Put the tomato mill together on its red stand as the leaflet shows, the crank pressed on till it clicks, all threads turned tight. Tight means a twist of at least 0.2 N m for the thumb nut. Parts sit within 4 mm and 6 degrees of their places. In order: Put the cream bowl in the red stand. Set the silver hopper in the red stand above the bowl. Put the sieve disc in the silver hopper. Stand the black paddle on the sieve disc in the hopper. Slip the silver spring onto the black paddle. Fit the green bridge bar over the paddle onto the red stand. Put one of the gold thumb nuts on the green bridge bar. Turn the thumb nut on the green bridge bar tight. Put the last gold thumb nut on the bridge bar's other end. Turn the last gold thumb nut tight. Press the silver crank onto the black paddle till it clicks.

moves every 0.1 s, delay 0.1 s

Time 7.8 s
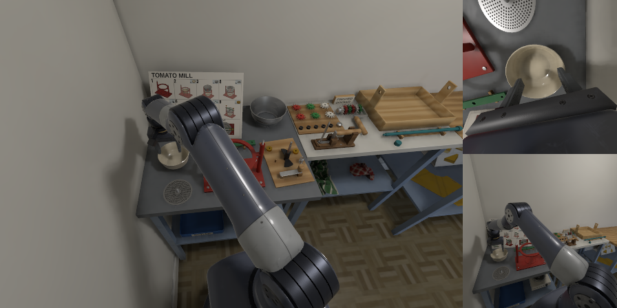C551 R438674400500600500401500489072e483579339 E488551

R504503500
R507508501501501500514
R508513502
R506516501
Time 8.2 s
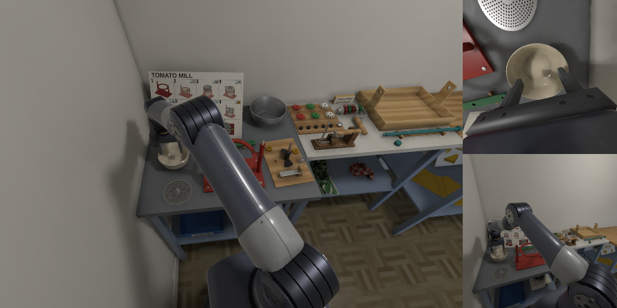C551 R440678401500600501401500489083e483580340 E488551

R504515500
R502510499
R501504499
hold
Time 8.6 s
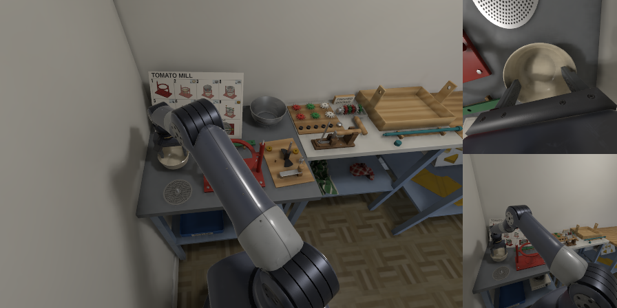C551 R440683401500600501401500490086e483583341 E488551

hold
R501500499500500500518
hold
hold
hold
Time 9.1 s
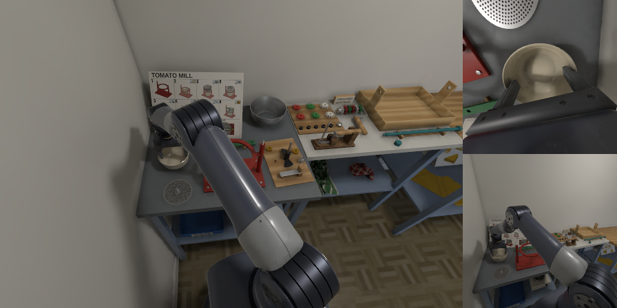C551 R440683401500600500401500490095e483583341 E488551

hold
R501497499
R501490499
R501480500
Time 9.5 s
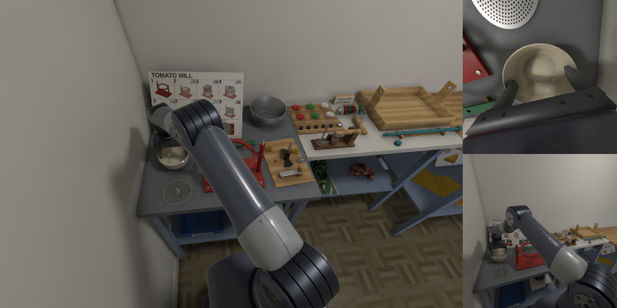C551 R440682401500600500401500490098e483582341 E488551

R502467500
R503457499
R505450498
R507448498
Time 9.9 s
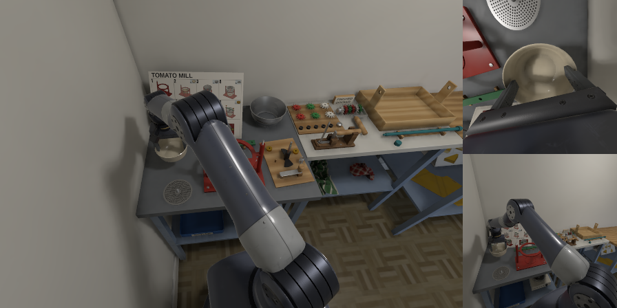C551 R441665401500600501401500490098e486573337 E488551

R510447497
R514447496
R519450495
R524453494
